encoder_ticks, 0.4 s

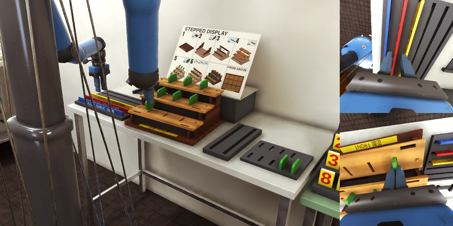R joints -34 12 83 -6 -88 39, 479 20 117, 17 -2 -99, 10 100 0, 7. L joints 16 21 69 0 -90 -117, 542 351 102, 0 0 -100, 98 -18 0, 27. Torso joints 845. Base. Camera -677 -716 636, 81 44 -39, 48 -88 0
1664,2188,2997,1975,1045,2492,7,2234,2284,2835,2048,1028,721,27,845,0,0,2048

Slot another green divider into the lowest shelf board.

1665,2187,2988,1975,1056,2493,0,2234,2284,2835,2049,1028,721,27,845,0,0,2048
